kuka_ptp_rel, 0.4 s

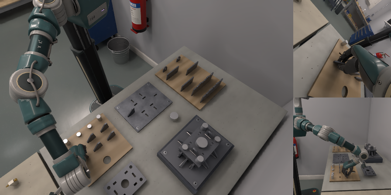R joints 78 59 -117 41 -61 104 -13, 392 -527 887, -3 21 -98, -97 24 8, 3, tips 15 36 125, 24 54 126, 6 54 125, -10 40 66, -21 39 60. Torso joints 771. Base. Camera 730 -512 1641, -30 44 -84, 85 53 -2

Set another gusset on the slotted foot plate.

PTP_REL {A1 3.29, A2 2.04, A3 -0.02, A4 3.87, A5 -1.48, A6 1.52, A7 1.88}
GRIP(0.0)
SET_thumb({thumb_x 4.0, thumb_y 32.2, thumb_z -20.4})
SET_index({index_x -4.4, index_y -15.3, index_z -9.1})
SET_middle({middle_x -1.2, middle_y -15.7, middle_z -9.9})
SET_ring({ring_x 0.1, ring_y 0.0, ring_z -4.8})
SET_little({little_x 0.4, little_y 1.0, little_z -4.9})
